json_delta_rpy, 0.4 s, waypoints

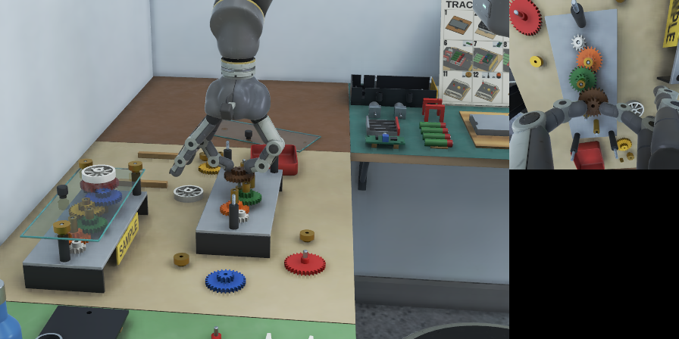R 584 205 96, 0 0 -100, 99 -12 0, 19, tips 0 -24 158, 30 107 170, 0 19 160, -30 107 170. Base. Camera 400 1452 603, 11 -92 -37, -99 -13 1

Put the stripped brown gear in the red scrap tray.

{"arm": {"position": {"x": -0.7, "y": -0.2, "z": 9.6}, "rotation": {"roll": -0.2, "pitch": 0.0, "yaw": 0.4}, "grip": 0.03, "thumb": {"thumb_x": 0.0, "thumb_y": 5.8, "thumb_z": -2.5}, "index": {"index_x": 0.0, "index_y": -5.3, "index_z": 2.9}, "middle": {"middle_x": 0.0, "middle_y": -8.9, "middle_z": -4.3}, "ring": {"ring_x": 0.0, "ring_y": -5.3, "ring_z": 2.9}}, "base": {"forward": 0.2, "left": 0.0, "turn_left": 0.0}}
